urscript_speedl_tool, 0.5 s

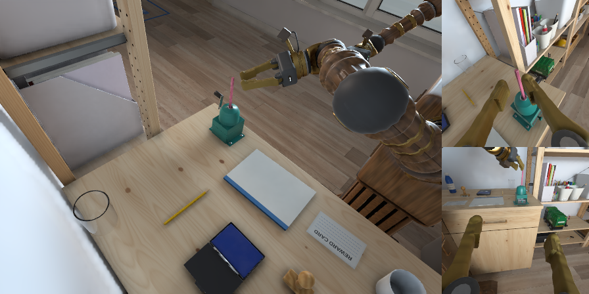R 457 477 797, -80 14 -58, -54 25 80, 100. L 98 390 556, -92 40 -2, -2 0 100, 22. Camera 596, 6 77 64, 100 -8 0

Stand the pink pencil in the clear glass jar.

speedl(in_tool([0.000, 0.000, 0.000, 0.00, 0.00, 0.00]), a=5) # right
rq_move(0) # right
speedl(in_tool([0.003, 0.010, 0.056, 0.00, 0.01, 0.07]), a=5) # left
rq_move(215) # left
